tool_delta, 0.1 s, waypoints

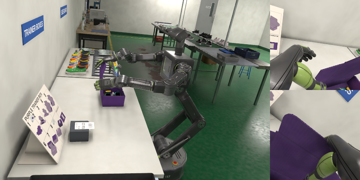R -191 579 1716, -34 94 -7, -92 -35 -20, 96, tips 15 -12 123, 21 106 124, 4 106 125, -13 107 122, -28 103 103. L -157 608 1488, -18 55 81, 97 -1 22, 81, tips 15 1 125, 21 -94 125, 4 -95 125, -12 -95 122, -28 -95 106. Base. Camera 839, 5 39 92, 99 -12 0

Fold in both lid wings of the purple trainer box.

R501489525476499501500t500500500i500500500m500501499r500500500l500500500 L499488501500502501501t500500500i500499500m500500500r500500500l500500500 B500500500
